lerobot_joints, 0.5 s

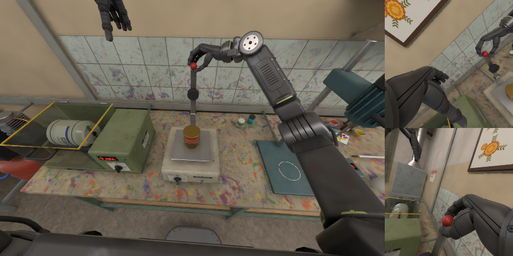R joints 75 16 -43 67 97 -59 -9, 631 32 481, -7 66 -75, 60 63 50, 24, tips 13 21 105, 17 57 105, 3 59 105, -10 58 102, -23 60 92. L joints -20 142 50 93 116 -73 42, 502 204 616, 0 0 -100, -100 0 0, 81, tips 13 10 103, 18 -89 104, 3 -90 105, -11 -90 102, -24 -88 86. Torso joints 873. Camera 133 5 691, 66 4 -75, 6 -100 0
{"right_j1.pos": 74.9, "right_j2.pos": 16.5, "right_j3.pos": -42.6, "right_j4.pos": 67.2, "right_j5.pos": 97.1, "right_j6.pos": -59.5, "right_j7.pos": -9.5, "right_grip.pos": 30, "right_thumb_x.pos": 12.9, "right_thumb_y.pos": 21.2, "right_thumb_z.pos": 104.8, "right_index_x.pos": 17.3, "right_index_y.pos": 56.8, "right_index_z.pos": 105.3, "right_middle_x.pos": 3.4, "right_middle_y.pos": 58.8, "right_middle_z.pos": 105.0, "right_ring_x.pos": -10.5, "right_ring_y.pos": 58.0, "right_ring_z.pos": 102.1, "right_little_x.pos": -23.5, "right_little_y.pos": 59.9, "right_little_z.pos": 91.9, "left_j1.pos": -19.7, "left_j2.pos": 141.7, "left_j3.pos": 50.0, "left_j4.pos": 93.0, "left_j5.pos": 115.7, "left_j6.pos": -72.6, "left_j7.pos": 41.7, "left_grip.pos": 100, "left_thumb_x.pos": 12.6, "left_thumb_y.pos": 10.3, "left_thumb_z.pos": 103.3, "left_index_x.pos": 17.8, "left_index_y.pos": -89.0, "left_index_z.pos": 104.3, "left_middle_x.pos": 3.3, "left_middle_y.pos": -89.5, "left_middle_z.pos": 105.3, "left_ring_x.pos": -10.6, "left_ring_y.pos": -90.1, "left_ring_z.pos": 102.1, "left_little_x.pos": -23.7, "left_little_y.pos": -87.9, "left_little_z.pos": 85.7, "t1.pos": 872.8}

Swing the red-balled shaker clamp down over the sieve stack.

{"right_j1.pos": 73.0, "right_j2.pos": 18.3, "right_j3.pos": -42.4, "right_j4.pos": 72.6, "right_j5.pos": 96.5, "right_j6.pos": -58.1, "right_j7.pos": -7.8, "right_grip.pos": 7, "right_thumb_x.pos": 12.9, "right_thumb_y.pos": 27.5, "right_thumb_z.pos": 102.8, "right_index_x.pos": 17.8, "right_index_y.pos": 54.6, "right_index_z.pos": 104.2, "right_middle_x.pos": 3.4, "right_middle_y.pos": 58.0, "right_middle_z.pos": 104.0, "right_ring_x.pos": -10.5, "right_ring_y.pos": 53.7, "right_ring_z.pos": 102.1, "right_little_x.pos": -23.5, "right_little_y.pos": 53.9, "right_little_z.pos": 91.9, "left_j1.pos": -19.6, "left_j2.pos": 141.7, "left_j3.pos": 50.0, "left_j4.pos": 93.1, "left_j5.pos": 115.7, "left_j6.pos": -72.6, "left_j7.pos": 41.7, "left_grip.pos": 100, "left_thumb_x.pos": 12.6, "left_thumb_y.pos": 10.3, "left_thumb_z.pos": 103.3, "left_index_x.pos": 17.8, "left_index_y.pos": -89.0, "left_index_z.pos": 104.3, "left_middle_x.pos": 3.3, "left_middle_y.pos": -89.5, "left_middle_z.pos": 105.3, "left_ring_x.pos": -10.6, "left_ring_y.pos": -90.1, "left_ring_z.pos": 102.1, "left_little_x.pos": -23.7, "left_little_y.pos": -87.9, "left_little_z.pos": 85.7, "t1.pos": 872.9}
